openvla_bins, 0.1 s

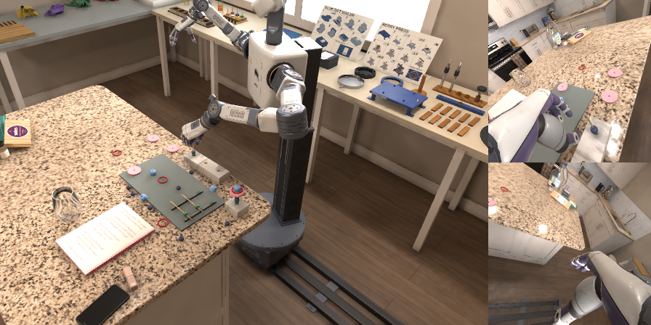R -321 -635 2102, -3 79 62, -95 18 -27, 96, tips 15 -12 123, 21 106 124, 4 106 125, -13 107 122, -28 104 102. L -215 -82 1617, -10 61 78, 99 -4 16, 17, tips 15 -25 124, 15 -69 126, 6 -44 74, -10 -40 66, -21 -40 59. Base. Camera 1072, 3 -79 -62

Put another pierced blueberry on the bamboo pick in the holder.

128 128 128 128 128 128 255 128 128 128 128 128 128 128 128 128 128 128 128 128 128 128 128 141 127 124 133 140 45 128 128 128 128 128 128 128 128 128 128 128 128 128 129 128 128 128 128
